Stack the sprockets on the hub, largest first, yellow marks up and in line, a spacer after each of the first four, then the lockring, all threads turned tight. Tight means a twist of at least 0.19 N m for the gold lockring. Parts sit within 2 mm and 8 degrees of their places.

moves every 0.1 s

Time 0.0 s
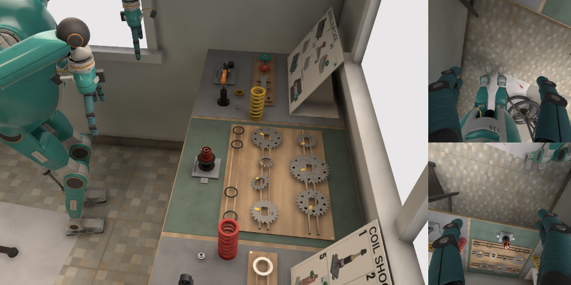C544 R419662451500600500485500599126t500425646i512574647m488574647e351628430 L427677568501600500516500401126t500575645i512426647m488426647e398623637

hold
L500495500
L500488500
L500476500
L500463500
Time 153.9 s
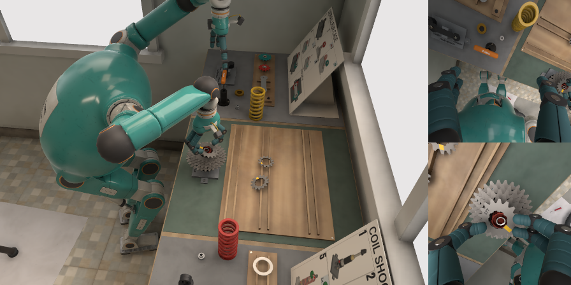C544 R493713469500600500415500448039t500471629i512528630m488527630e439659417 L503675549501600500523500403126t500575645i512426647m488426647e473651608

hold
R503501500t500498500i500502500m500503500
R505502500
R503503500t500498500m500502500
R501503500
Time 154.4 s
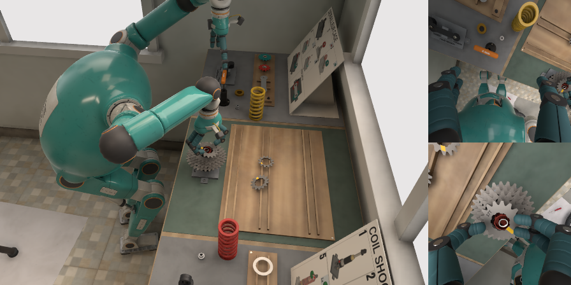C544 R494714469500600500415500448043t500470629i512529630m488530630e441659417 L503675549501600500523500403126t500575645i512426647m488426647e474651608

R500503500
R500504500
hold
R500502500
R499502500
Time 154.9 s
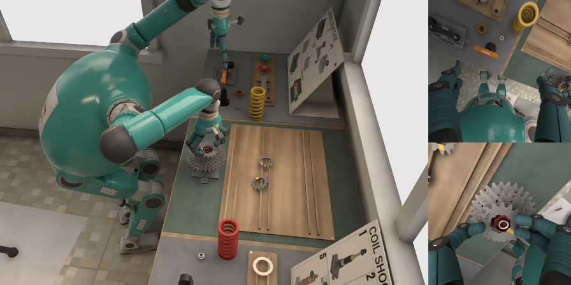C544 R494715469500600500415500448043t500469629i512530630m488530630e441659417 L503675549501600500523500403126t500575645i512426647m488426647e474651608

R499502500500498500500
R499501500500496500500i500501501
R498501500500495500500m500501501
R498501500500499500500
R498501500500503501500
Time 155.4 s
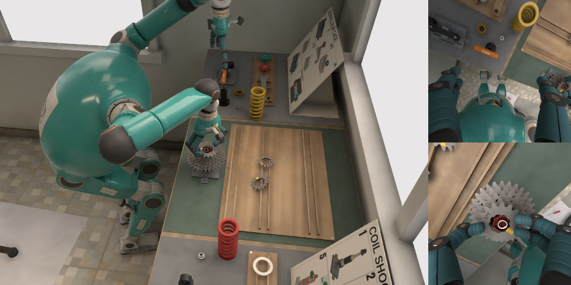C544 R494715469501600500417500444043t500469629i512529630m488530630e440659417 L503675549501600500523500403126t500575645i512426647m488426647e474651608

R499502500500505501500i500501501m500501501
R499502500500505500500
R498502500500501500500
R498502500500497500500
R498502500500495500500i500502501
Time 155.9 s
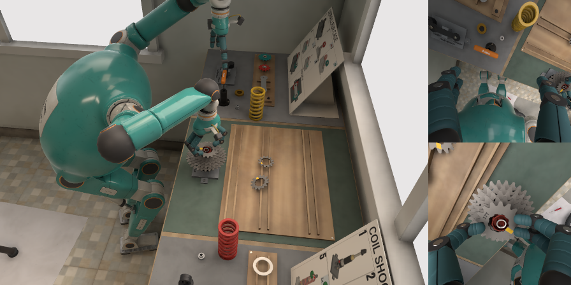C544 R493715469500600500415500447043t500469629i512529630m488529630e440659417 L503675549501600500523500403126t500575645i512426647m488426647e474651608

R499502500500495500500
R499502500500499500500
R499502499500503500500
R498502499500505500500
R498502500500504500500i500502502m500502502
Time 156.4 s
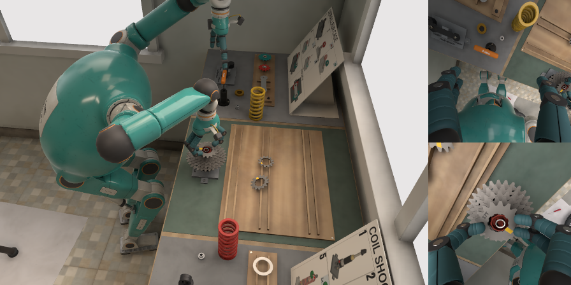C544 R493715469500600500415500447043t500469629i512530630m488529630e439658417 L503675549501600500523500403126t500575645i512426647m488426647e474651608

R499502500500501500500
R500502500501498500500t500500501
R500502500i500502501m500502501
R500502500500499500500i500502501
hold
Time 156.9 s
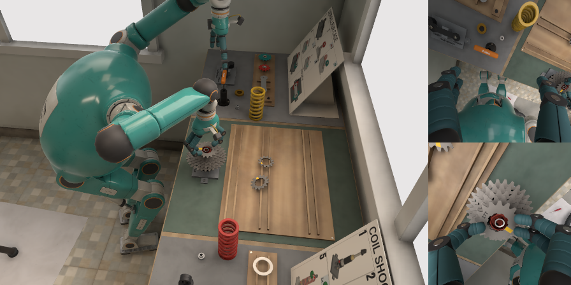C544 R492715469500600500415500447044t500469630i512530631m488530631e439658417 L503675549501600500523500403126t500575645i512426647m488426647e474651608

Rt500499500m500502501
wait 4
Rm500502500
hold
hold
R500501500
R500500500
R502499500i500501500m500499500
R504500500
R504501500
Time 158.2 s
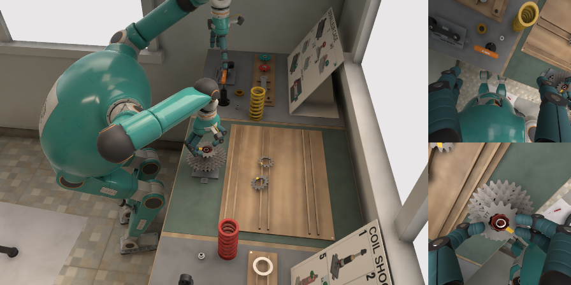C544 R493715469500600500415500447045t500468630i512531631m488531631e440659417 L503675549501600500523500403126t500575645i512426647m488426647e474651608

R502502500500499500500i500499500m500499500
R500501500500496500500i500499500
R500501500500493500500
R500501500500498500500t500501500i500499500
R500501500500505500500
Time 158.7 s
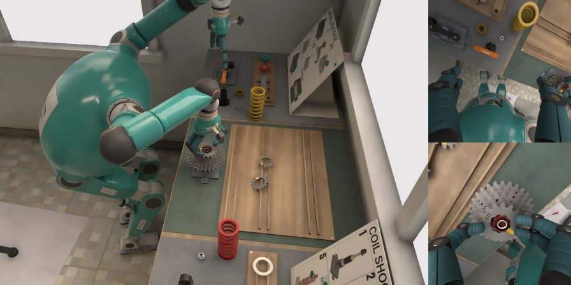C544 R494715469500600500418500442045t500469630i512530631m488530631e440659417 L503675549501600500523500403126t500575645i512426647m488426647e474651608

R499501500500509500500
R499501500500508500500
R499501500500502500500
R500501500500495500500
R500501500500491500500
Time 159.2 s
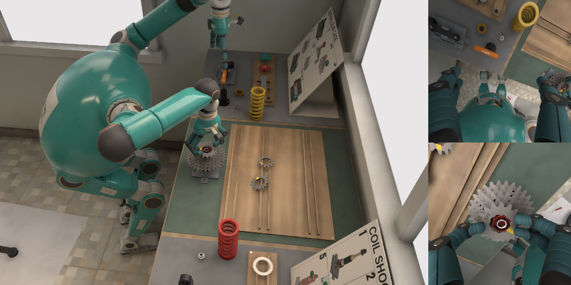C544 R493715469500600500414500449043t500469630i512530630m488530630e440659417 L503675549501600500523500403126t500575645i512426647m488426647e474651608

R500501500501492500500
R499501500500498500500
R499501499500505500500t500499499
R500501499500509500500e499500500
R500501500500508500500t500499500
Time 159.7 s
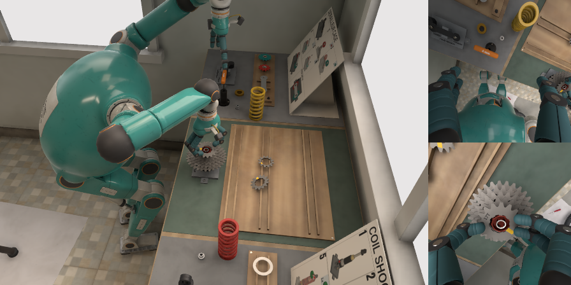C544 R493715469500600500415500448044t500469629i512529630m488530630e439659417 L503675549501600500523500403126t500575645i512426647m488426647e474651608

R500501500500502500500i500501501
R500501500500495500500t500500501
R499501500500491500500
R499501500500491500500
R500501500500498500500t500501500
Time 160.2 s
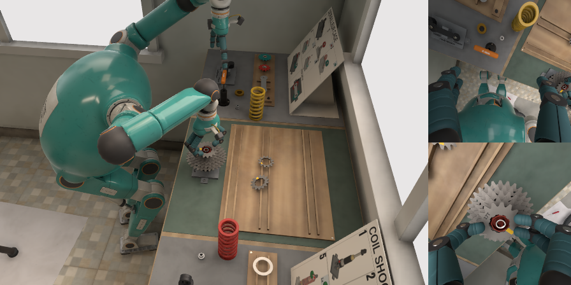C544 R493715469500600500418500443044t500469630i512529630m488530630e440660417 L503675549501600500523500403126t500575645i512426647m488426647e474651608

R500501500500505500500i500501501
R500501500500508500500
R500501500501506500500i500502501
R500501500501501500500m500501501
R499501500500496500500
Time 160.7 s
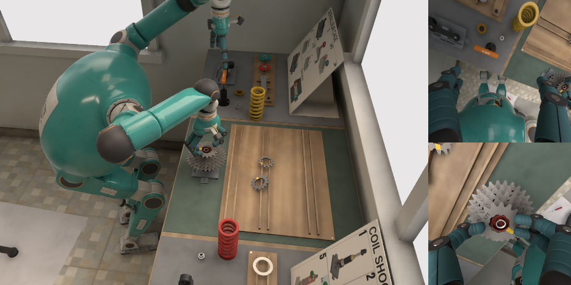C544 R493715469500600500414500449043t500469629i512530631m488530631e439659417 L503675549501600500523500403126t500575645i512426647m488426647e474651608

R499501500500494500500
R500501500500495500500
R500501499500499500500t500499500
R500501499500503500500
hold
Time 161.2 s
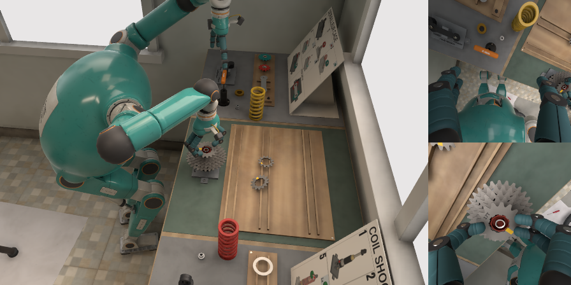C544 R493715469500600500416500445044t500469629i512530631m488530631e439659417 L503675549501600500523500403126t500575645i512426647m488426647e474651608

hold
R500501500500497500500i500501500
R499501500500495500500
R499501499500499500500
R499501499500504500500m500501500
